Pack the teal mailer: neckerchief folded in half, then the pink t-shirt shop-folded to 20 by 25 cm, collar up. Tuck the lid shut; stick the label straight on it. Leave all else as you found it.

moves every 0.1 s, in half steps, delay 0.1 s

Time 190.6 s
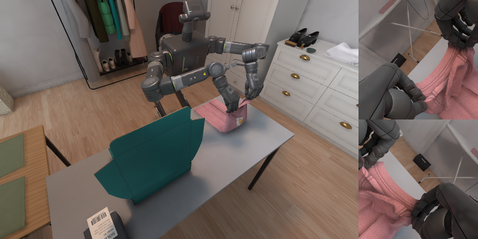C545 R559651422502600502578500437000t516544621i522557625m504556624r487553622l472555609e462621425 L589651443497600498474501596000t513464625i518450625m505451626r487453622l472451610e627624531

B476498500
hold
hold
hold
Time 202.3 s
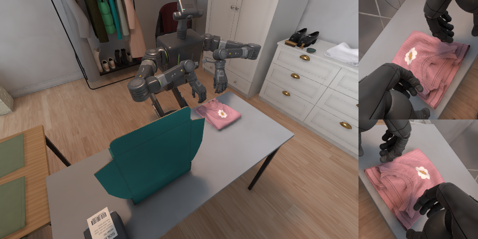C545 R528674467490599510584514448035t515522624i521572625m504572625r487572621l472574609e447630430 L560673489495599514486485598030t515476624i521431625m504430625r488430621l473428609e628634545

hold
hold
R500500502
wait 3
R507496489500500498500t500499500i500501500m500501500r500501500l500501500 L505496491t500503500i500497500m500497500r500497500l500497500
R517492478500502498500 L515492478498498500500
R524490467 L522490467496498499500m500498500
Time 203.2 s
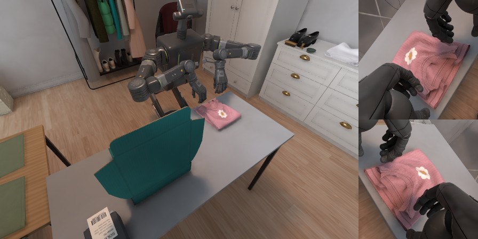C545 R529673466490599510584513448035t515521624i521572625m504572625r487573621l472574609e446630431 L561673488495599514486485598033t515477624i521429625m504429625r488429621l472427609e628634545

R529488461498502498500 L529490461496496499500
R534490454499504496500 L534490456496496499500
R537490448499504496500 L537490448496496499500
R540494443499504496500 L539492445494496499500
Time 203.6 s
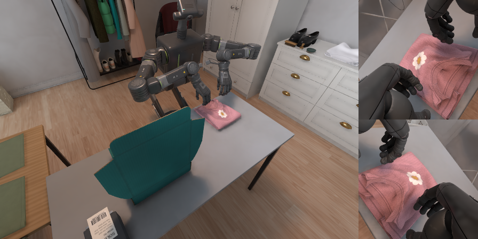C545 R535672457492599510583512446036t515521624i521573625m504572625r487573621l472575609e448631430 L567672479494599512484488598036t515479624i521428625m504427625r488427621l472425609e628634545

R542494441497504496500e516496498 L542496441494496499500
R544496439497504496500 L542498439494496499500e495496489
R546498439496504498500 L542500437496496498500
R546504439498506498500 L542504439496494498500
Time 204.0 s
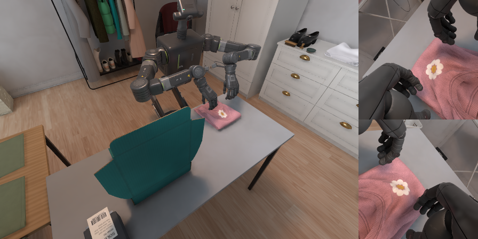C545 R544671445495599509582509444036t515521624i521573625m504572625r487573621l472575609e452630430 L575671467495599508481491598036t515479624i521428625m504427625r488427621l472425609e627633543

R544512441498506498500 L542512441498494500500
R539518445498506498500 L539518445498494500500
R537522448498506498500 L537520448498494500500
R534524456498506498500 L530524455496494499500
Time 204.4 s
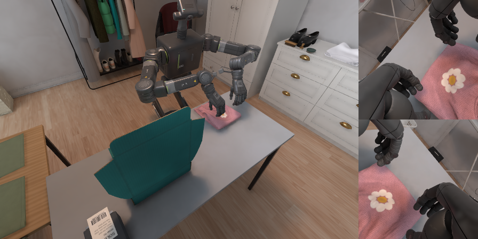C545 R553674433496600508580508441036t515521624i521573625m504572625r487573621l472575609e458633430 L584674454495600507477492597036t515479624i521428625m504427625r488427621l472425609e625636539

R529522461 L527522461
R524520467498504498500 L522520469498496498500
R517516474 L517516474
R510510487 L510508485
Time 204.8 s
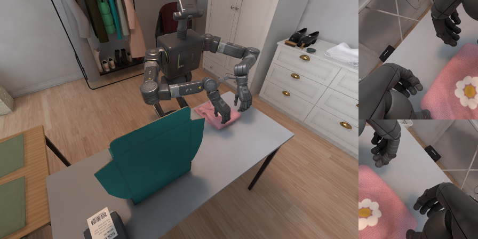C545 R559679425497600508578507438036t515521624i521573625m504573625r487573621l472575609e462635430 L589679447495600506474493596036t515479624i521428625m504427625r488427621l472425609e623638536

hold
hold
hold
hold
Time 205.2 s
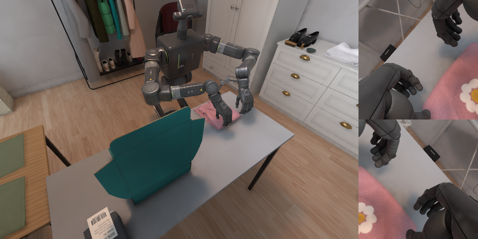C545 R560680424497600508578507438036t515521624i521573625m504572625r487573621l472575609e463636430 L590680445495600506474493596036t515479624i521428625m504427625r488427621l472425609e623638536

hold
R498506500 L498508500
R498516500e500502500 L496518499
R496524499 L496526498500500502500e498508498
R496524498 L496526498
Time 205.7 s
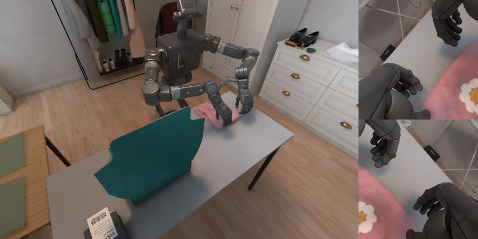C545 R559682423497600508578507438036t515521624i521573625m504572625r487573621l472575609e462636430 L590682445495600506474493596036t515479624i521428625m504427625r488427621l472425609e623639536

R496526499 L498524498
R498522500498500502500 L496522498
R498512500 L498514500
hold
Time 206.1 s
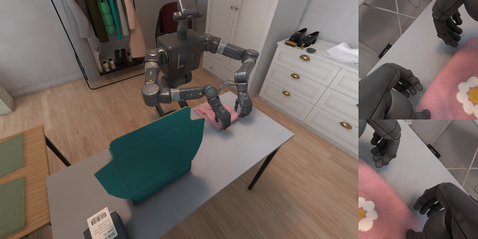C545 R559687423496600507578507438036t515521624i521573625m504572625r487573621l472575609e462638430 L589687444494600506474493596036t515479624i521428625m504427625r488427621l472425609e622641535

L500498502
R500498502
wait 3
R498500502 L500502502
R498504502 L500506502
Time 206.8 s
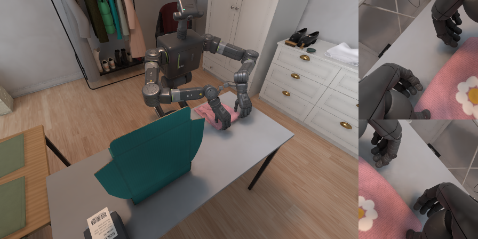C545 R559688423496600507578507438036t515521624i521573625m504572625r487573621l472575609e462638430 L589688444494600506474493596036t515479624i521428625m504427625r488427621l472425609e622642535

R500508502 L500508502
R500510502500502498500 L500508502
R500510502 L500510502
R498510502 L500510502
